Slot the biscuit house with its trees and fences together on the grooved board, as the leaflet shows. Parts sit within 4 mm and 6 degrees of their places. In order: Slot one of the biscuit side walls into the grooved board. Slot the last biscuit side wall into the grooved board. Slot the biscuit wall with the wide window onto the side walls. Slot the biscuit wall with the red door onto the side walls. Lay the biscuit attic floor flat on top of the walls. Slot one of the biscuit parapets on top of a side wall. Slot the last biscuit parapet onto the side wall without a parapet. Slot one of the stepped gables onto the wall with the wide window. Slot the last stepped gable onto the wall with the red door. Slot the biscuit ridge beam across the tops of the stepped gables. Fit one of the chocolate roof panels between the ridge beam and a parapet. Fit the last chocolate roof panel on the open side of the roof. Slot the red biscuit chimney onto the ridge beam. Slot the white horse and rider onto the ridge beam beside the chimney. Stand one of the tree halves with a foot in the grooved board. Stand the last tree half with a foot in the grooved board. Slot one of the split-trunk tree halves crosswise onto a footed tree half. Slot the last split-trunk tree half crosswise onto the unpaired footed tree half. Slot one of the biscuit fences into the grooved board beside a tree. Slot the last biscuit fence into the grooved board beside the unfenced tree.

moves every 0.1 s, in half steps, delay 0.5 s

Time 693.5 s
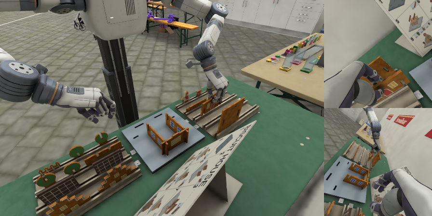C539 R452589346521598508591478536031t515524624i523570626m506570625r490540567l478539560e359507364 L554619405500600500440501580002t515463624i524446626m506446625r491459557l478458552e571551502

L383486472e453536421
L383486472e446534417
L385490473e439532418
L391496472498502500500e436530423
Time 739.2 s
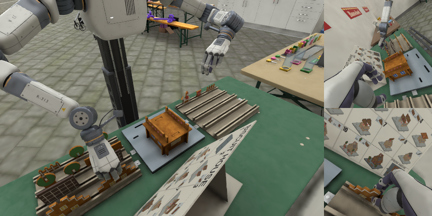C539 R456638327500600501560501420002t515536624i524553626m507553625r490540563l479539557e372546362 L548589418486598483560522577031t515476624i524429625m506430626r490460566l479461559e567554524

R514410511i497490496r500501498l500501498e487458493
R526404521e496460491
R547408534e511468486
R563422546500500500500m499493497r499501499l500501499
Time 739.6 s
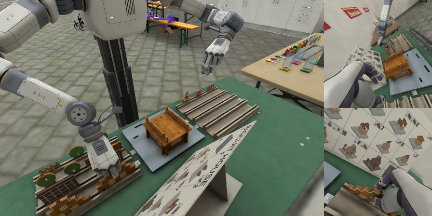C539 R456634327500600501559501420002t516536624i525553626m507553625r491540560l479540554e371544362 L548589418486598483560522577031t515476624i524430625m506430626r490460566l479461559e567554524

R579442558
R588460564
R595474570t503517494m499492496r500502499
R596480570498500500500e593518481
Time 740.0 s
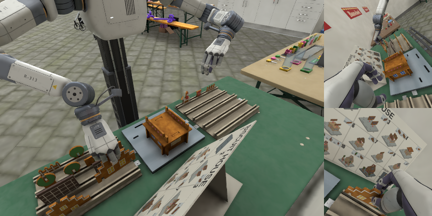C539 R459615329499600500559501420002t515536624i524552626m507554625r491541557l479540552e368536361 L548589418486598483560522577031t515476624i524429625m506430626r490460566l479461559e566554524

R596482572e600514485
R596482570498498500500
R596482572
R595484570
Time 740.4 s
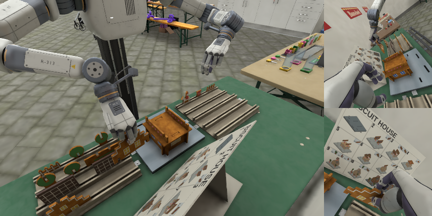C539 R472605339499600500559500420002t515536624i524552626m507554625r490541557l478541551e376536358 L548589418486598483560522577031t515476624i524429625m506430626r490460566l479461559e567554524

R591490569e605512508
R580502560498500500500
R554518542
R526530521
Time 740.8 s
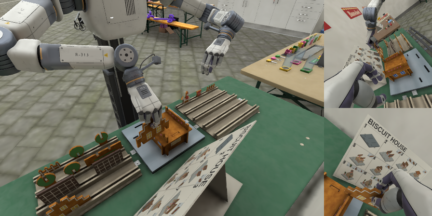C539 R492601354500600499560500420002t515536624i524552626m506554625r490543556l478541551e395539355 L548589418486598483560522577031t515476624i524429625m506430626r490460566l479461559e567554524

R505526503
R498514500
hold
hold
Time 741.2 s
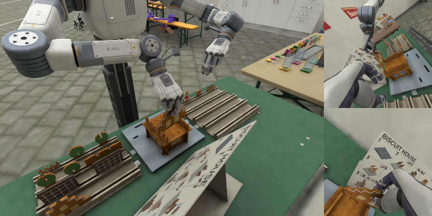C539 R507600365499600499560500420002t515536624i524552626m506554625r490543556l478541551e414542356 L548589418486598483560522577031t515476624i524429625m506430626r490460566l479461559e567554524

hold
R500502500500508498500
R498504500501516496500t504517494i497489496
R498510500501516496500
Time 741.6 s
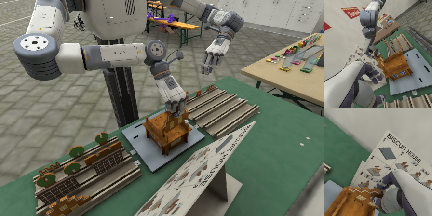C539 R511604367500600498560499420002t515536624i524552626m506554625r490543556l478541551e418545358 L548589418486598483560522577031t515476624i524429625m506430626r490460566l479461559e567554524

R500512500
R502516500
R500520500
R500530500
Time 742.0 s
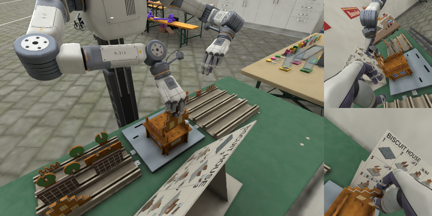C539 R511605367500600499558499418002t515536624i525552626m506554625r490543556l478541551e418545358 L548589418486598483560522577031t515476624i524430625m506430626r490460566l479461559e567554524

R500536500e501510504
R500538500
R500532500
R500520500
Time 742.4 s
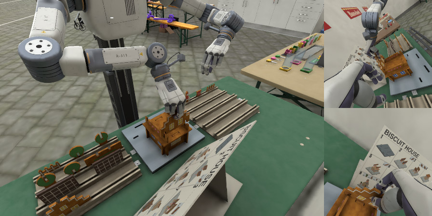C539 R511607367502600499553498415001t516536624i525552626m506554625r490543556l478541551e419547359 L548589418486598483560522577031t515476624i524429625m506430626r490460566l479461559e567554524

hold
hold
hold
hold
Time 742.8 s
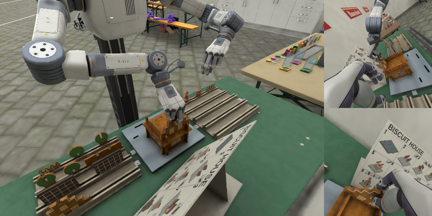C539 R511614367502600499553498415001t516536624i525552626m506554625r490543556l478541551e419550360 L548589418486598483560522577031t515476624i524429625m506430626r490460566l479461559e567554524

R500502500t502509498i498494498m500496499
R500500500t501500500i500499500m500499500
Rt500498500i500502500m500502500
Rt500497500i500504500m500504500
Rt500491499i500514499m500511499r500499502l500499502
R500496502t500486499i500519500m500514500r500500504l501497503
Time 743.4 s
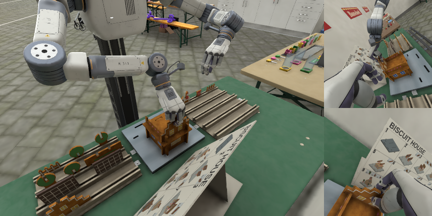C539 R511615367502600499553498415002t515536624i525552626m506554625r490543556l478541551e419551360 L548589418486598483560522577031t515476624i524430625m506430626r490460566l479461559e567554524

R500478502t500492500i499513499r500499503l500498505
R500456500r500497504
R499434498t500501500i499500500r500498504l500500502
R493428494r500498504l501500502e492462484
R469442476500498500500r500500502e462462479
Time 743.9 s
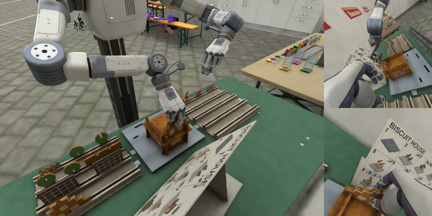C539 R511615367502600499553498415012t515531625i525557626m507559625r490543556l478541552e419551360 L548589418486598483560522577031t515476624i524430625m506430626r490460566l479461559e567554524

R439466453r500500502l501500502e429468479
R413496434r500500502l500500502e399478482
R404514428502498500500r500500502
R400526427
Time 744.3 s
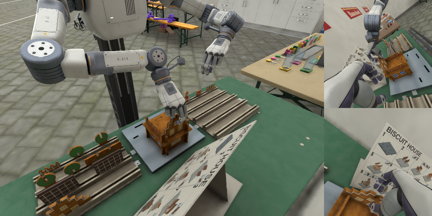C539 R511608367502600499553498415032t515523624i524570625m506570625r490540562l478539556e419548359 L548589418486598483560522577031t515476624i524430625m506430626r490460566l479461559e567554524

R402526428500496500500
R402526428e395480510
R402528428500498502500
R403526426501498502500
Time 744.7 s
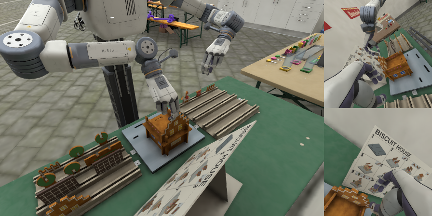C539 R501600360502600498554498416031t515524624i524570626m507570625r490540565l479539559e408542355 L548589418486597482560522577031t515476624i524430625m506430626r490460566l479461559e566554524

R402528428
R403526426500498500500
R402528428500498500500e431474523
R402526428500496500500
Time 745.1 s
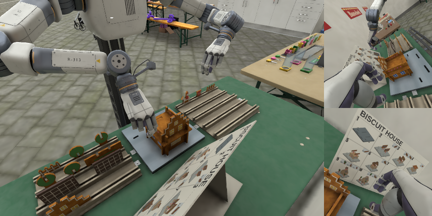C539 R485605348502600499556498417031t515524624i524570626m506570625r490540566l479539559e387540356 L548589418486597483560522577031t515476624i524430625m506430626r490460566l479461559e567554524

R402526428
R401526425500498500500
R403528426500498500500
R403526426
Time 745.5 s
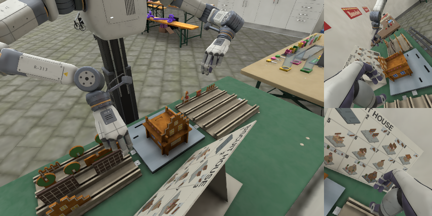C539 R464610332501600500557499418031t515524624i524570626m506570625r490540566l479539559e370536360 L548589418486597483560522577031t515476624i524430625m506430626r490460566l479461559e566554524

R404528428500498502500
R411534434
R423544443500498500500
R451550464500498500500
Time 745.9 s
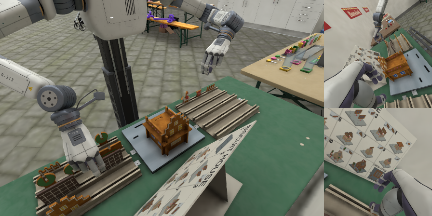C539 R446615319501600500558500419031t515524624i524570626m506570625r490540566l479539559e360532364 L548589418486597483560522577031t515476624i524430625m506430626r490460566l479461559e566554524

R479546483e519510490
R497532497
hold
hold
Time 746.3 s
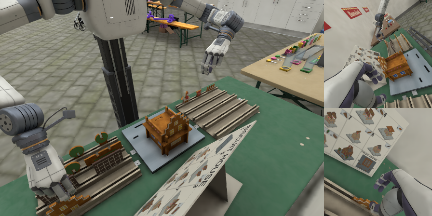C539 R427621305500600500559500419031t515524624i524570626m506570625r490540566l479539559e356530367 L548589418486598483560522577031t515476624i524430625m506430626r490460566l479461559e566554524

hold
hold
R500518500t500504500i500494500m500495500
R500534500502502500500
